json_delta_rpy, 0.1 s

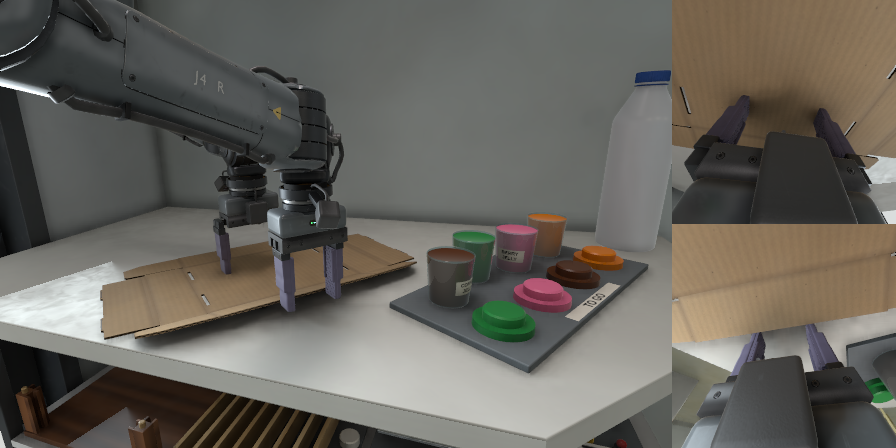R 228 -112 28, 0 -1 -100, 99 13 0, 60. L 190 96 15, 0 0 -100, -99 -17 0, 94. Base. Camera 70 -589 265, 37 89 -27, 92 -39 -3

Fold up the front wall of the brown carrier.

{"right": {"position": {"x": -0.8, "y": 6.0, "z": 8.3}}, "left": {"position": {"x": 0.4, "y": 0.4, "z": 0.0}}}
